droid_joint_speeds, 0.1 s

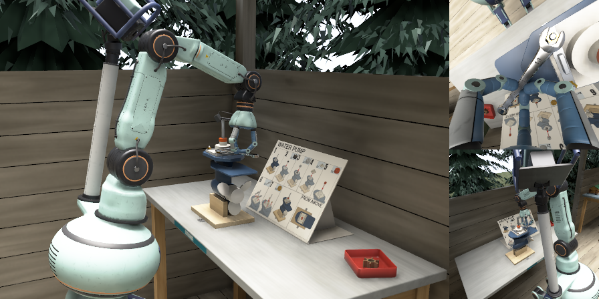R joints -2 -1 105 -5 75 -26, 350 -12 985, -18 -9 -98, 86 48 -20, 7, tips 0 -19 133, 6 5 133, -6 4 133. Torso joints 141. Base. Camera -430 -1376 1313, 46 87 -20, 88 -47 0

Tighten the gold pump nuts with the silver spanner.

[-0.03, 0.04, -0.04, 0.00, 0.00, 0.03, 1.00, 0.000, 0.000, 0.000, 0.000, 0.000, 0.000, 0.000, 0.000, 0.000, 0.000, 0.000, 0.000, 0.00]
